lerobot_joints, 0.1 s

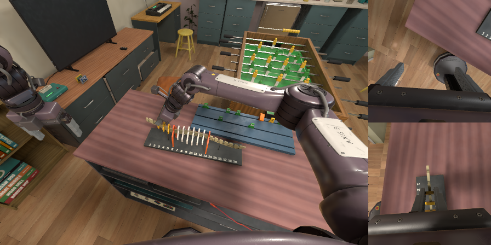R joints 81 21 -89 76 -54 1 -108, 588 53 159, 18 50 -84, 94 -33 1, 17. L joints 135 58 -136 100 -80 21 124, 471 367 265, 0 0 -100, 0 -100 0, 110. Torso joints 830. Base. Head -7 50. Camera 130 -7 677, 64 -7 -77, -11 -99 0
{"right_j1.pos": 80.6, "right_j2.pos": 20.7, "right_j3.pos": -89.0, "right_j4.pos": 75.7, "right_j5.pos": -54.4, "right_j6.pos": 1.5, "right_j7.pos": -108.2, "right_grip.pos": 16, "left_j1.pos": 135.3, "left_j2.pos": 57.9, "left_j3.pos": -136.4, "left_j4.pos": 99.6, "left_j5.pos": -80.4, "left_j6.pos": 20.9, "left_j7.pos": 124.1, "left_grip.pos": 100, "t1.pos": 830.4, "forward.pos": 0.0, "left.pos": 0.0, "turn_left.pos": 0.0, "pan.pos": -6.5, "tilt.pos": 49.8}

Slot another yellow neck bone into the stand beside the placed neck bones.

{"right_j1.pos": 81.5, "right_j2.pos": 20.2, "right_j3.pos": -88.8, "right_j4.pos": 76.0, "right_j5.pos": -56.1, "right_j6.pos": 1.2, "right_j7.pos": -106.7, "right_grip.pos": 0, "left_j1.pos": 135.7, "left_j2.pos": 58.2, "left_j3.pos": -136.3, "left_j4.pos": 100.1, "left_j5.pos": -80.7, "left_j6.pos": 20.8, "left_j7.pos": 124.2, "left_grip.pos": 100, "t1.pos": 830.2, "forward.pos": 0.2, "left.pos": 0.2, "turn_left.pos": 0.0, "pan.pos": -6.5, "tilt.pos": 49.8}
